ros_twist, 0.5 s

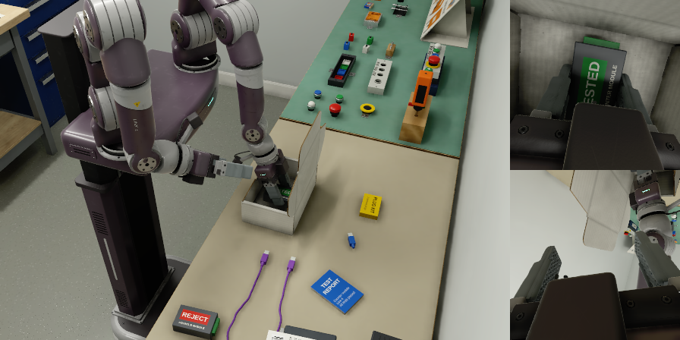R 307 -153 287, 59 63 -51, -81 44 -39, 94. L 363 54 38, 37 0 -93, -1 -100 -1, 56. Base. Camera 664 -953 1059, -27 70 -66, 94 35 0

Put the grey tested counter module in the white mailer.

right_twist: {linear: {x: 0.000, y: 0.000, z: 0.000}, angular: {x: 0.00, y: 0.00, z: 0.00}}
right_gripper: {position: 0.094}
left_twist: {linear: {x: 0.000, y: -0.001, z: -0.014}, angular: {x: 0.00, y: 0.00, z: 0.00}}
left_gripper: {position: 0.070}
cmd_vel: {linear: {x: 0.000, y: 0.000}, angular: {z: 0.000}}
